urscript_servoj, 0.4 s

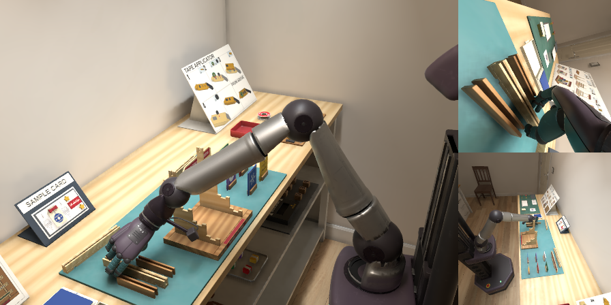R joints 10 36 27 88 33 21 -112, 674 167 28, 56 -11 -82, 19 98 0, 32, tips 15 24 125, 23 71 125, 6 71 125, -10 40 66, -21 39 60. Torso joints 501. Base. Camera 160 902 796, 25 -84 -47, -96 -27 -2
servoj([0.1757, 0.6285, 0.4687, 1.5289, 0.5712, 0.3594, -1.9515])
rq_move(170)
set_thumb([0.015, 0.024, 0.125])
set_index([0.023, 0.071, 0.125])
set_middle([0.006, 0.071, 0.125])
set_ring([-0.010, 0.040, 0.066])
set_little([-0.021, 0.039, 0.060])
set_torso([0.501])
set_base([0.000, 0.000, 0.0000])

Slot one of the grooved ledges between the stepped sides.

servoj([0.1782, 0.6330, 0.4722, 1.5299, 0.5722, 0.3542, -1.9563])
rq_move(198)
set_thumb([0.015, 0.030, 0.125])
set_index([0.024, 0.066, 0.125])
set_middle([0.006, 0.066, 0.125])
set_ring([-0.010, 0.040, 0.067])
